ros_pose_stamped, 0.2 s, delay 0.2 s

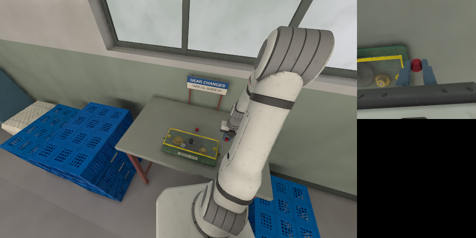R 401 -192 103, 0 0 -100, -42 -91 0, 21. Base. Camera 2 141 753, 67 -8 -74, -11 -99 0
pose: {position: {x: 0.4008, y: -0.1917, z: 0.1026}, orientation: {x: 0.976, y: -0.216, z: -0.001, w: 0.002}}
gripper: {position: 0.0207}
base: {forward: 0.0000, left: 0.0000, turn_left: 0.000}

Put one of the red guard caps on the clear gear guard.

pose: {position: {x: 0.3724, y: -0.1241, z: 0.0921}, orientation: {x: 0.976, y: -0.217, z: -0.002, w: -0.001}}
gripper: {position: 0.0000}
base: {forward: -0.0001, left: 0.0000, turn_left: 0.000}
